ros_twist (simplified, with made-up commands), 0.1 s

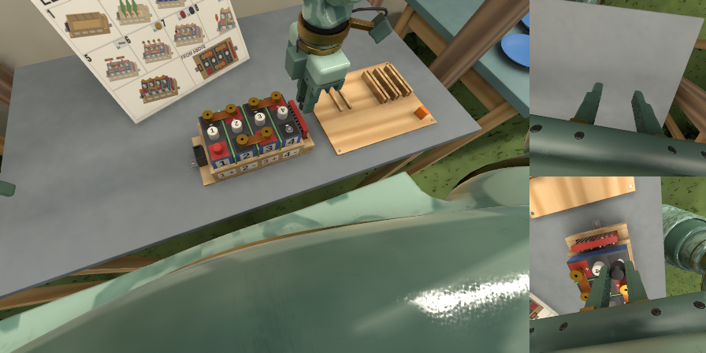R 367 -196 173, 0 -1 -100, -100 0 0, 21. L 373 368 174, 0 0 -100, 13 99 0, 42. Base. Head -20 68. Camera 118 -19 497, 36 -13 -92, -34 -94 0

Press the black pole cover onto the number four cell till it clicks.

right_twist: {linear: {x: 0.000, y: 0.055, z: -0.105}, angular: {x: 0.00, y: 0.00, z: 0.00}}
right_gripper: {position: 0.000}
left_twist: {linear: {x: 0.000, y: 0.000, z: 0.000}, angular: {x: 0.00, y: 0.00, z: 0.00}}
left_gripper: {position: 0.042}
cmd_vel: {linear: {x: 0.000, y: 0.000}, angular: {z: 0.00}}
head: {pan: 0.00, tilt: 0.00}
